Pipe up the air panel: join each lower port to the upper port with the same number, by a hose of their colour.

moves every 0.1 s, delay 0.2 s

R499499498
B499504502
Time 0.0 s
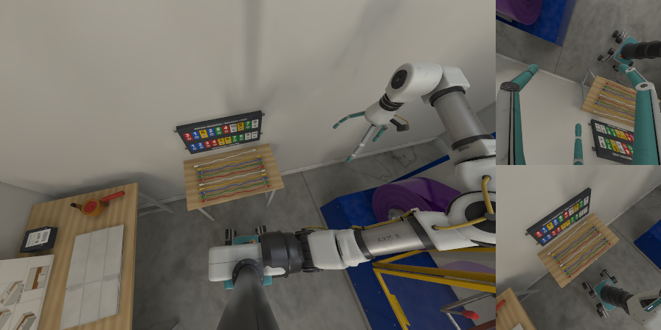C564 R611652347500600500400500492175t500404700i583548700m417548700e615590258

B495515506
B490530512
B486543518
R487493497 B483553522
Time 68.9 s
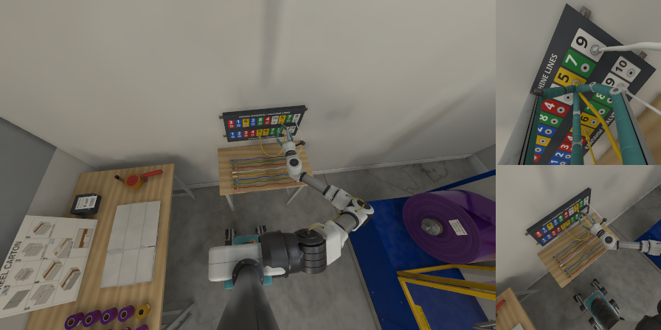C564 R556716419491510599499599490002t500490700i505497694m494498695e624700283

hold
Rt500495500i510512506m492511505
R500498495t500494499i513516506m489514505
R501495481i514517506m488515505
R502491466t500498500i506506502m494506502
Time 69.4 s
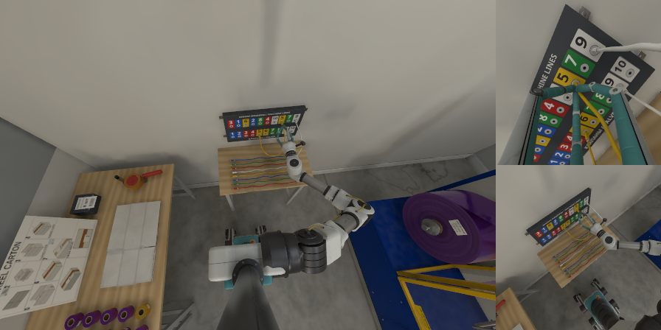C564 R556716418491510599499599490004t500488700i506497696m493499696e625700282

R505486446499499499500i499498499m500498499
R507485432499497498500i497496498m503496498
R509485425498495498500i497497499m503497499
R507488423497493497500
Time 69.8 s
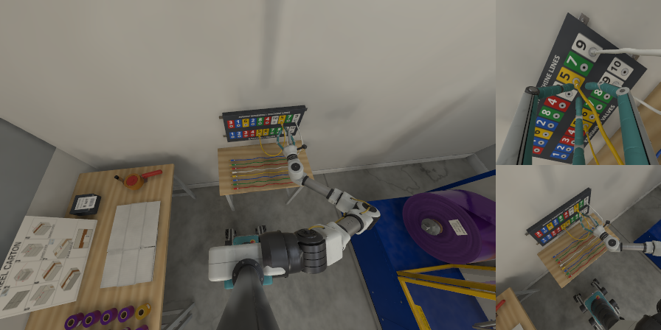C564 R557714409491511599500599489026t500483700i517512701m483512701e629696277

R501494424495490497500
R492503428492486496500
R478515441488481495500
R467525457485477494500
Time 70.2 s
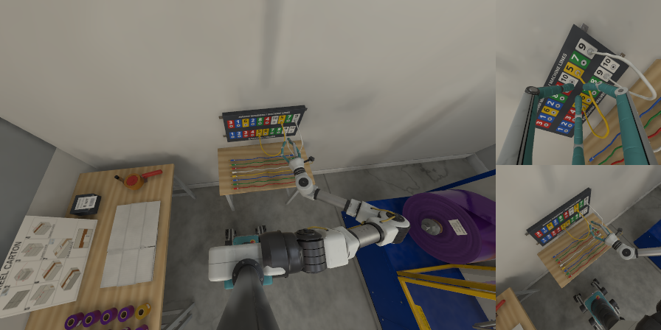C564 R559711385485514598503599486021t500483700i515509700m485509700e639676263

R459531474484475495500
R457534486485475496500
R457533494487475497500
R457533499489475498500
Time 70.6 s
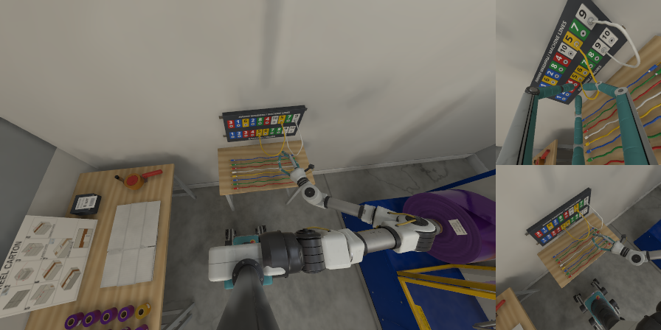C564 R549719368464529589513596474021t500483700i515509700m486509700e642661258

R457533503491475500500
R456534506493474501500
R452536508495473502500
R449538510496473501500e476553536
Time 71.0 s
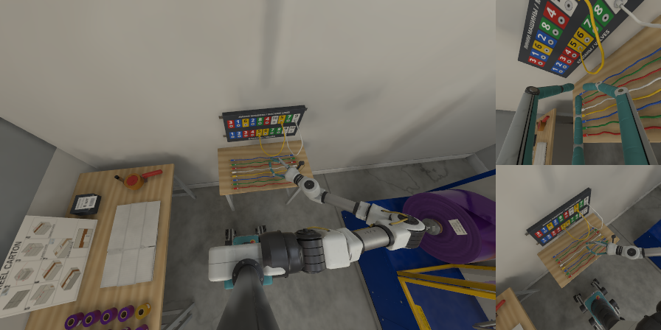C564 R535731366443541571524591466021t500483700i515509700m486509700e641671262

R447541513496475499500e470550544
R447543514496478495500
R450543516497481491500
R454541520498485487500
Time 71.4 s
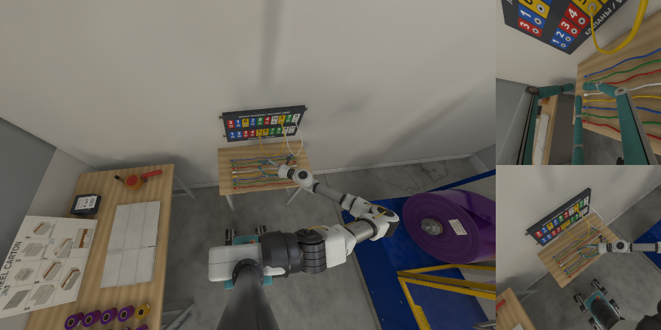C564 R518744368424543548532590470021t500483700i515509700m486509700e634687273

R461540529498488484500
R465540539499490482500
R465537548498491483500
R462533551499492485500
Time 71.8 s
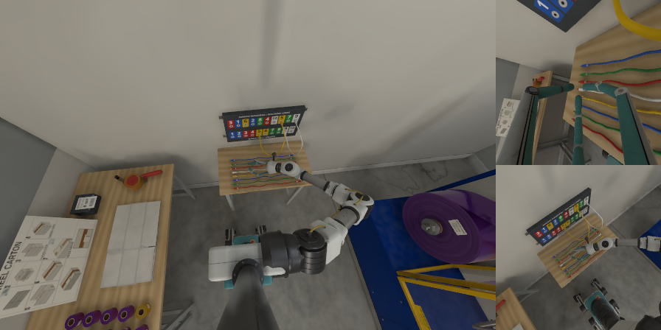C564 R503760373422553532547585475021t500483700i515509700m486509700e622695292

R460523547498493490500
R460515538499495494500
R471506524499497497500
R483502512
